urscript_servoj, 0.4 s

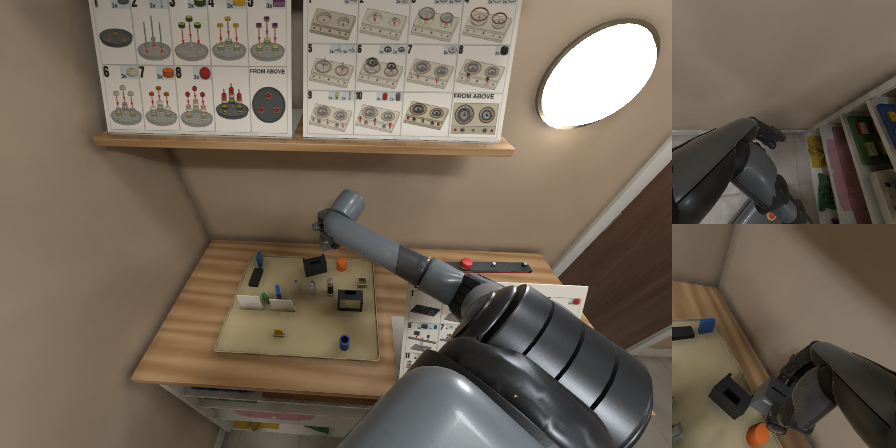R joints 8 45 -12 97 24 -62 37, 592 -418 1065, 1 0 -100, 96 -28 1, 26, tips 17 24 123, 25 67 124, 6 68 125, -14 43 57. L joints -28 6 10 74 61 -35 19, 245 303 725, 26 -76 -60, -49 -64 59, 96, tips 17 13 122, 29 -106 123, 6 -107 125, -18 -107 121. Torso joints 894. Base. Head -40 42. Camera 115 -54 1656, 57 -48 -67, -64 -77 0
servoj([0.1322, 0.7835, -0.2077, 1.6956, 0.4191, -1.0869, 0.6445]) # right
rq_move(185) # right
set_thumb([0.017, 0.024, 0.123]) # right
set_index([0.025, 0.067, 0.124]) # right
set_middle([0.006, 0.068, 0.125]) # right
set_ring([-0.014, 0.043, 0.057]) # right
servoj([-0.4811, 0.1102, 0.1659, 1.2876, 1.0674, -0.6037, 0.3351]) # left
rq_move(0) # left
set_thumb([0.017, 0.013, 0.122]) # left
set_index([0.029, -0.106, 0.123]) # left
set_middle([0.006, -0.107, 0.125]) # left
set_ring([-0.018, -0.107, 0.121]) # left
set_torso([0.894])
set_base([0.000, 0.000, 0.0000])
set_head([-0.6967, 0.7317])

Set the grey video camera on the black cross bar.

servoj([-0.1209, 0.8483, -0.0049, 1.8937, 0.4332, -1.1549, 0.7122]) # right
rq_move(224) # right
set_thumb([0.019, 0.047, 0.116]) # right
set_index([0.024, 0.056, 0.121]) # right
set_middle([0.006, 0.056, 0.120]) # right
set_ring([-0.013, 0.043, 0.056]) # right
servoj([-0.4815, 0.1102, 0.1661, 1.2875, 1.0681, -0.6033, 0.3341]) # left
set_base([0.000, 0.000, 0.0004])
